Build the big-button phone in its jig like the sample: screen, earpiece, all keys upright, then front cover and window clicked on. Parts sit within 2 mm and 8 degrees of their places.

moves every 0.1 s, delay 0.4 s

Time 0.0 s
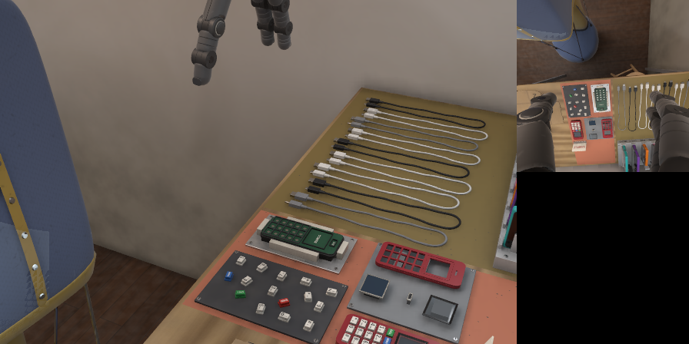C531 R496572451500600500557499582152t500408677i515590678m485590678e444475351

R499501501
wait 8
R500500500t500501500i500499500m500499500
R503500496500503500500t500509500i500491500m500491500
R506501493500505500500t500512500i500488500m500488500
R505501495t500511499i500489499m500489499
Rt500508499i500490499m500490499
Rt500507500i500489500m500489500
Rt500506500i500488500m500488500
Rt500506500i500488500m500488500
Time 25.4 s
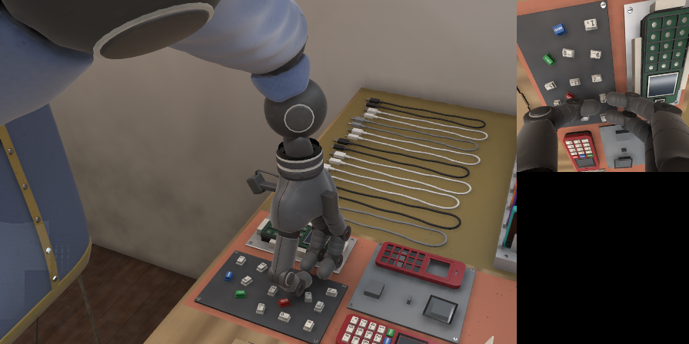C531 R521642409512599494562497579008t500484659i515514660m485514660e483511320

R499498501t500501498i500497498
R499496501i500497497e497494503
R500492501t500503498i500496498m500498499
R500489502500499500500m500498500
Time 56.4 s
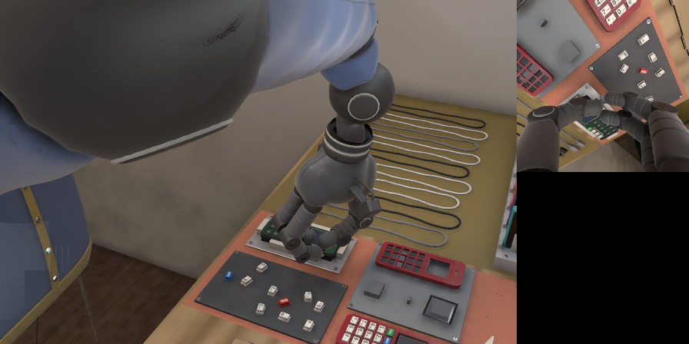C531 R523634419488598514405493470000t500488659i515512661m485507659e486520312

R493504523503535502500t500502499i500495497e508517499
R494506517503526501500
R496506512502517500500
R497504507501509500500
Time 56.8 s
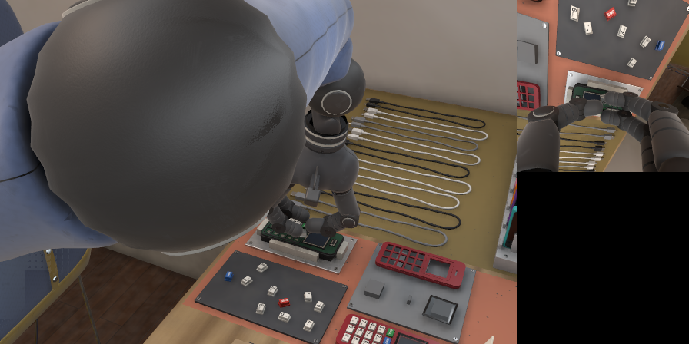C531 R520634431495597522406488531000t500488659i515512661m485507659e490530310

hold
hold
hold
hold
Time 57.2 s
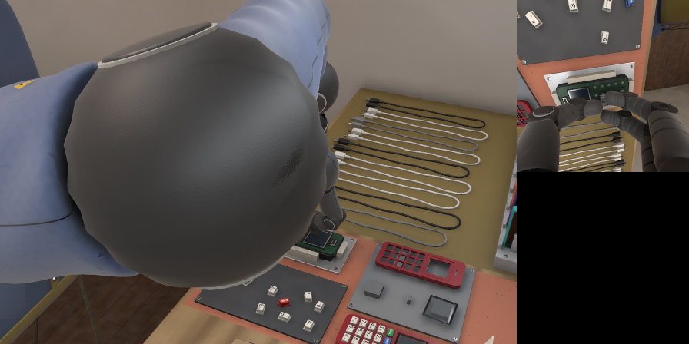C531 R518636437502597526421486560000t500488659i515511661m485507659e493536311

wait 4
R500505500500504502500
R500508500500507504500
R500508500
R499505500500502501500
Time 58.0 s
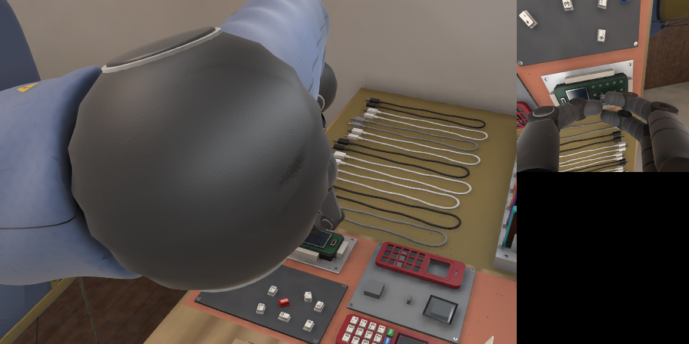C531 R518636438502596526422485561000t500488659i515511661m485507659e493536311

hold
R500501499
hold
Rt500501499i500497498
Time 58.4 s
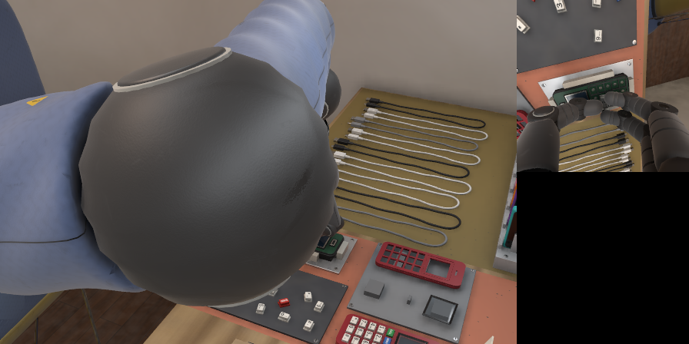C531 R518638437500596526426483565000t500488659i515511661m485507659e494539311

Ri500499499
Rt500499500i500501500m500501500
Rt500498500i500503500m500503500
Rt500496500i500504500m500504500
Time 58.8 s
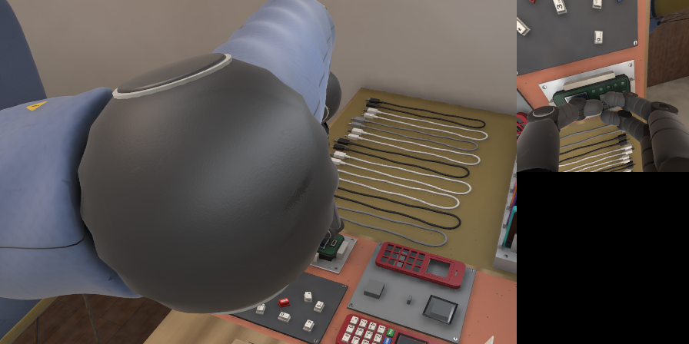C531 R518639437500596526427482566000t500488659i515511661m485507659e494539310

Ri500503500m500506501
hold
hold
hold
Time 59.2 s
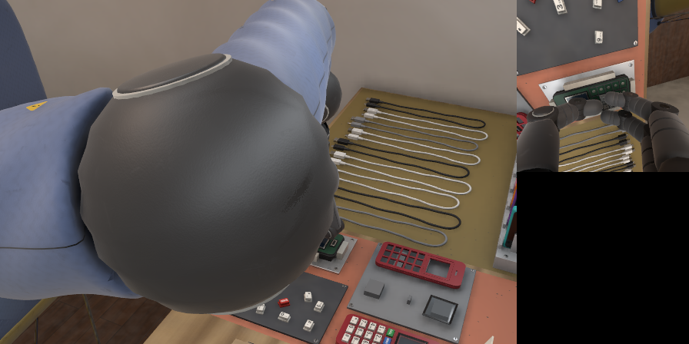C531 R518639437500596526427482566000t500487659i515512660m485508659e494539310

Rm500501500
hold
hold
R499497501
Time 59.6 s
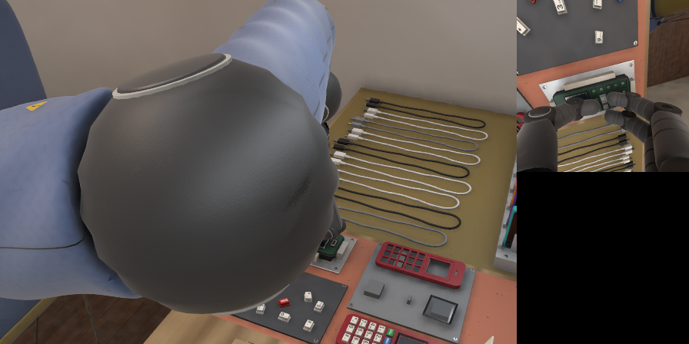C531 R518639437500596526427482566008t500484659i515515660m485514660e494539310

R499493499
R496493491498498500500
R492495481496495500500
R487497469493492500500
R484497459491491499500e483478486
R480499450489489499500e479474484
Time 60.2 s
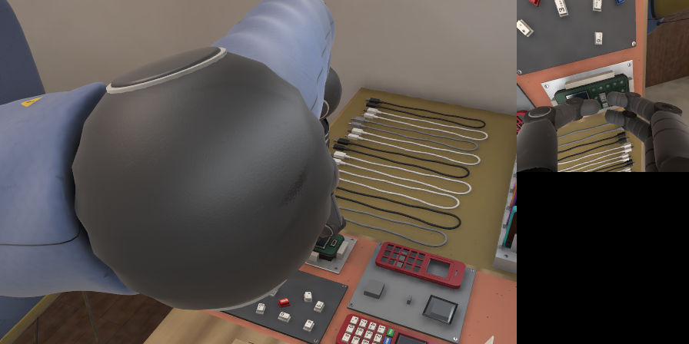C531 R518637436500597526427483566008t500484659i515515660m485514660e493538310

R479500445488488499500e477473482
R480505450489488499500e479474488
R484509459491491499500e479468496
R488512471493493499500e485476501
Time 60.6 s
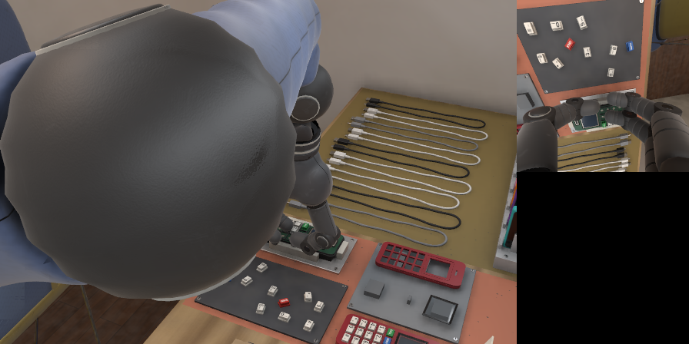C531 R512635422499599517419490558008t500484659i515515660m485514660e489532305

R492512482495496499500e494490501
R496510492497498500500
hold
R499501501
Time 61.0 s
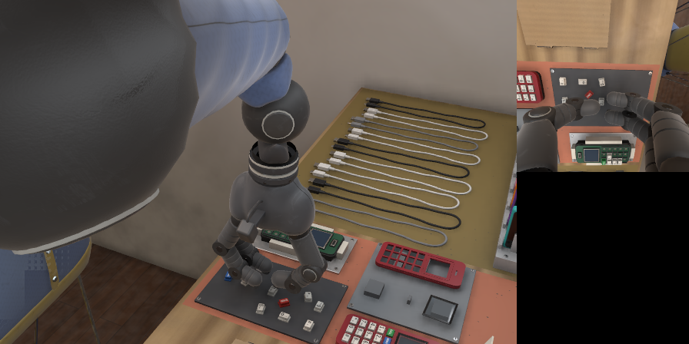C531 R505638402500600503411499546008t500484659i515515660m485514660e479521299

hold
hold
hold
hold
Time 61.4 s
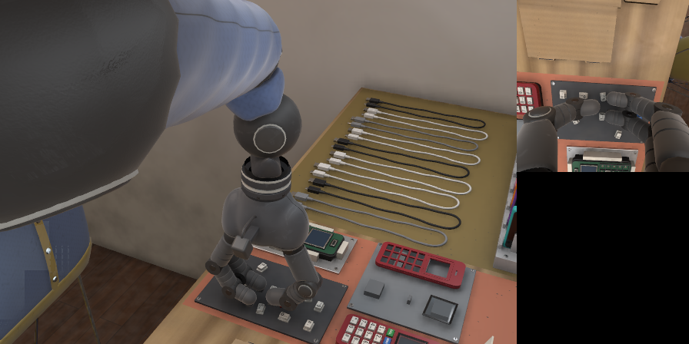C531 R504641398500600500410500544008t500484659i515515660m485514660e478519299

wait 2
R500503501
R500506501
R499507501
R499506501t500505499i500495499m500496500
hold
Rt500505500i500495500m500495501
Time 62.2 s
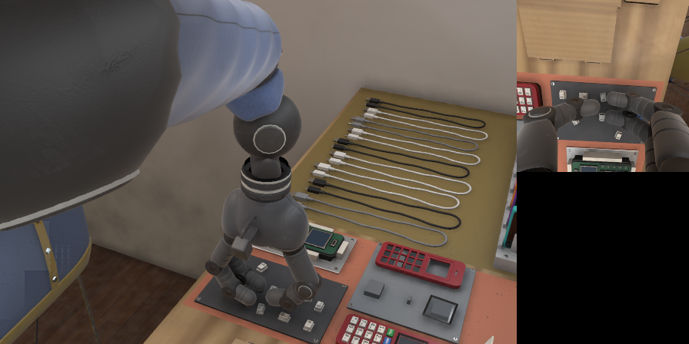C531 R504641398500600500410500544008t500484659i515515660m485514660e478519299

Rt500504500i500495500m500495500
Rt500500499i500499499m500500499
Rt500500498i500498498m500501499
hold
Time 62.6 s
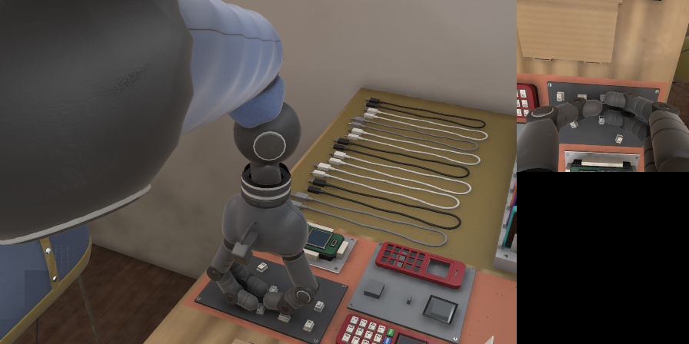C531 R504643398500600500410500544001t500488658i515511660m485511660e479520299

R500499501t500503499i500497499m500499500
R499496501m500498500
R499492501
R500489503i500496498
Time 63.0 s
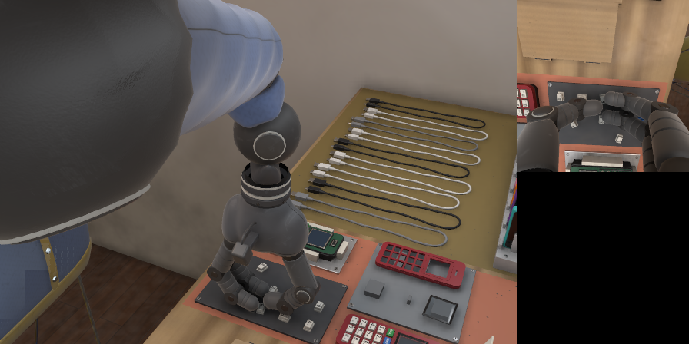C531 R504643398500600500410500544000t500488658i515511660m485510659e479520299

R503486512500501499500
R505485523501503498500
R508488536501505496500e509491526
R512493547502507495500e515494535
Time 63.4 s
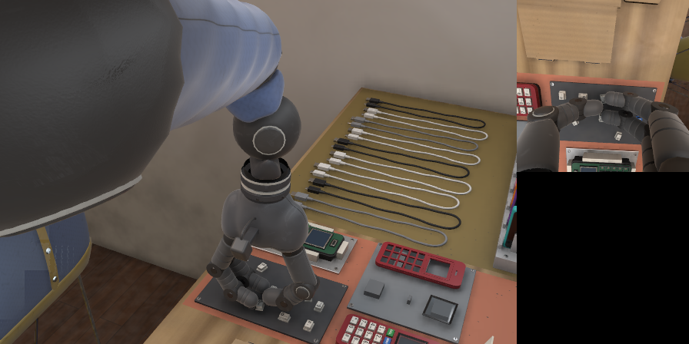C531 R504641398500600500410500544000t500488659i515512661m485508659e478519299

R514498556503508495500e520498544
R515501560503509494500
R514503555503508494500
R511505546502506495500
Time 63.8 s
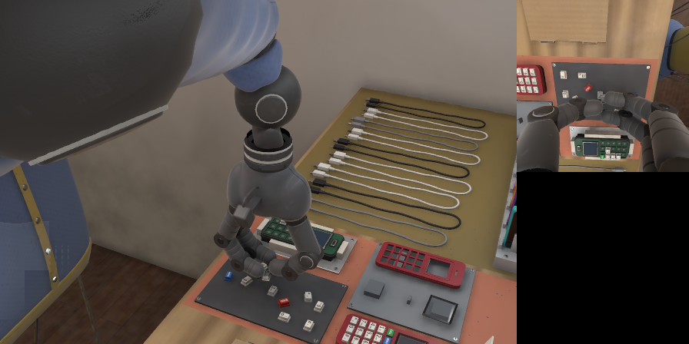C531 R507635409504600501413503548000t500488659i515512661m485508659e479516305

R508506532502504497500
R504506521501503498500
R502504510501502498500
hold
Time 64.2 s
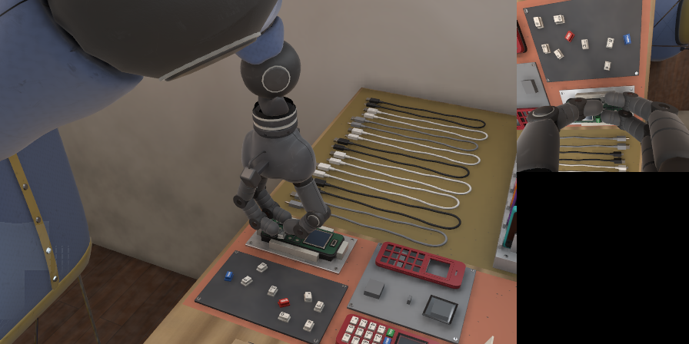C531 R513635431511599504419507559000t500488659i515512661m485508659e488516325

hold
hold
hold
hold
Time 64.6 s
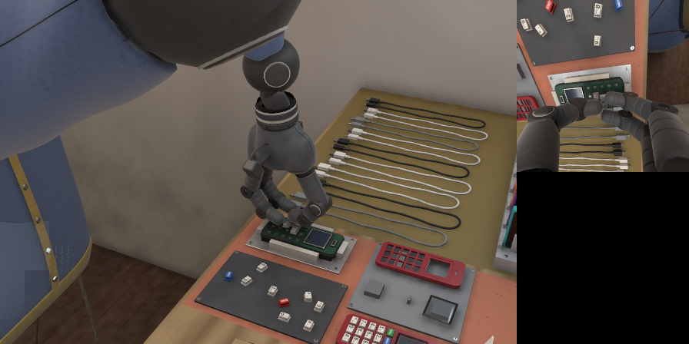C531 R515637439514599504422509562000t500488659i515512661m485508659e492518334

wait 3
R500503500501500503500e501503495
R501506500502500506500e502507491
R501506500e503509492
R500505500501500502500e502506496
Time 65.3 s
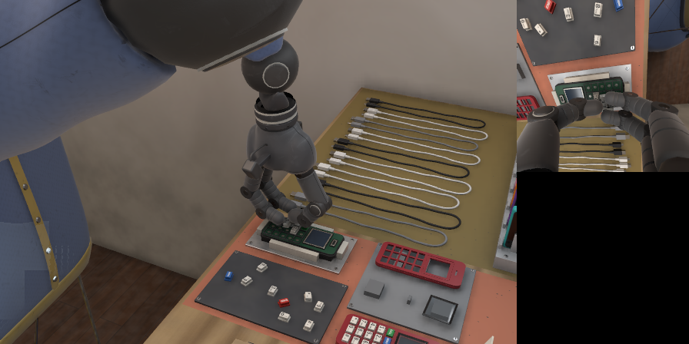C531 R515637439515599505422509562000t500488659i515512661m485508659e492518333

R498503500
hold
R498501500
Rt500501500i500497498
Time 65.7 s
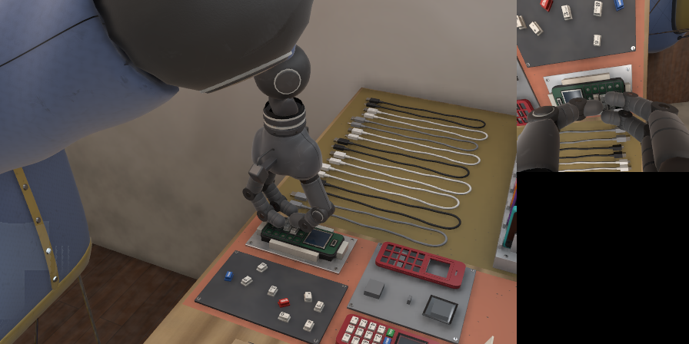C531 R515638439509599507421503562000t500488659i515512661m485508659e492520331

Ri500499499
Rt500499500i500501500m500501500
Rt500498500i500503500m500503500
Rt500496500i500504500m500504500
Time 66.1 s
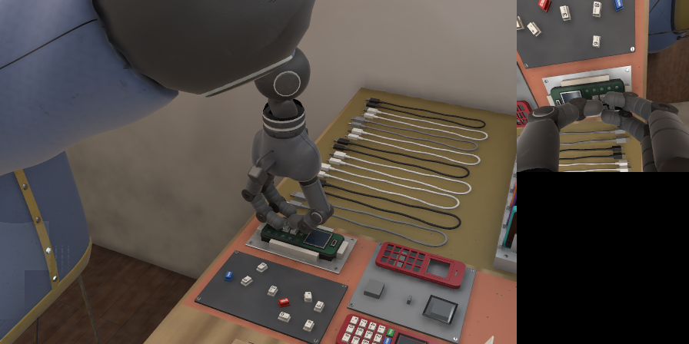C531 R515639438509599507421503562000t500488659i515512661m485508659e492520331

Ri500503500m500505501
hold
Rt500498500m500502500
hold
